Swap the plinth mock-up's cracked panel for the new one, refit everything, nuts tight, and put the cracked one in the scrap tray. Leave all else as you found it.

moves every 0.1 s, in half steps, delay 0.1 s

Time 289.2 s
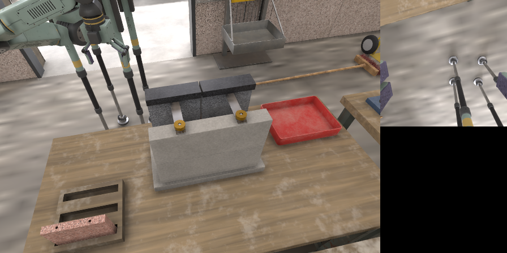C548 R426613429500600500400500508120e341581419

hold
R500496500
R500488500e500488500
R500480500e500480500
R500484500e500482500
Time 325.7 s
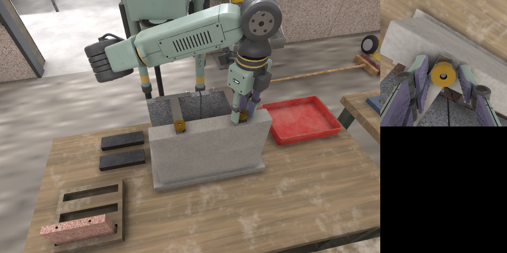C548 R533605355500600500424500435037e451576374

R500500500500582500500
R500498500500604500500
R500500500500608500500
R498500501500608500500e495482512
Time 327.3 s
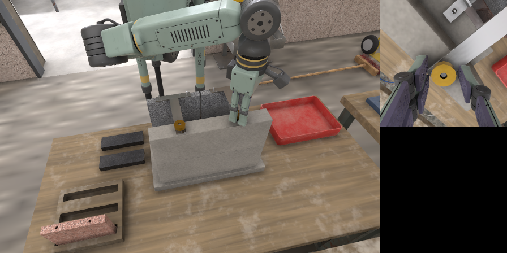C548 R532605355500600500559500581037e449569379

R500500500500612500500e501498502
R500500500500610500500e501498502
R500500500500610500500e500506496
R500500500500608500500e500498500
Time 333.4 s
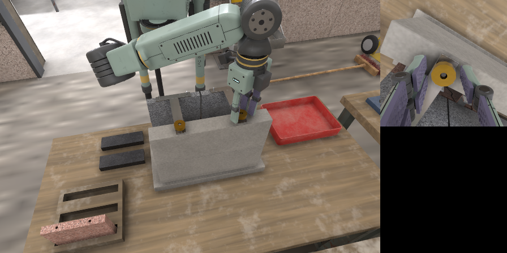C548 R532605355500600499424500435041e451578373

R499468507500528500500
R494472523500536500500
R491486543500538500500
R487500566500536500500
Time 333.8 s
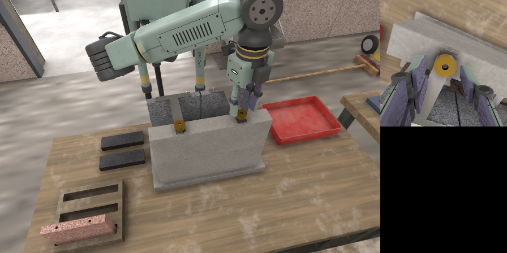C548 R532600357500600500414500448041e451575375

R487504582500536500500e466474525
R487506577501536502500
R488504558501534502500
R495504532502522499500
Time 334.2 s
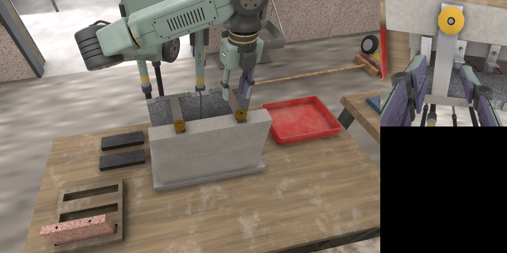C548 R529600372500600499404500472041e445570379

hold
hold
R500500500
R500502500
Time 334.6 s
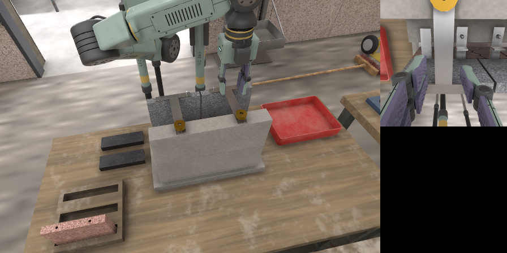C548 R529601376500600500402500482041e443568381

R500512500
R500526500
R500532500
R500528500
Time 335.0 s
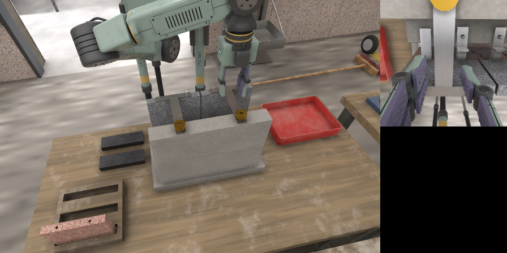C548 R529603376500600500402500481041e442570380

R500518500
hold
hold
R500498500500500500460
